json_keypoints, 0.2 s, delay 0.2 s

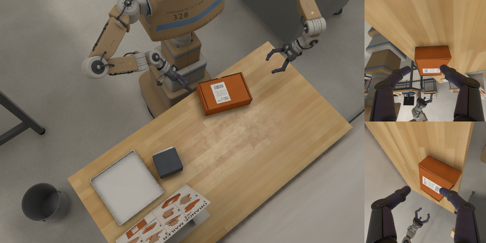R 340 -153 185, 58 49 -65, -80 19 -57, 59, tips 0 -38 146, 0 37 147. L 439 283 179, -14 -60 -79, 97 -23 0, 60, tips 0 38 146, 0 -38 146. Base. Camera 934 -560 1613, -29 19 -94, 49 87 3
{"right": {"points": [270.1, -212.2, 263.3, 371.4, -160.4, 208.2, 308.1, -145.7, 162.7], "thumb": [0.0, -38.4, 146.3], "index": [0.0, 37.5, 147.1]}, "left": {"points": [454.9, 355.3, 273.3, 477.4, 274.3, 178.8, 399.8, 292.2, 178.6], "thumb": [0.0, 38.5, 145.9], "index": [0.0, -37.7, 146.4]}, "base": [0.0, 0.0, 0.000]}

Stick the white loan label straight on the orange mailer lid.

{"right": {"points": [271.0, -216.0, 264.6, 372.2, -164.4, 209.3, 309.1, -149.8, 163.9], "thumb": [0.0, -38.5, 146.3], "index": [0.0, 37.7, 147.0]}, "left": {"points": [455.3, 359.2, 274.0, 477.5, 278.3, 179.4, 399.6, 296.5, 179.4], "thumb": [0.0, 39.3, 145.8], "index": [0.0, -38.2, 146.4]}}
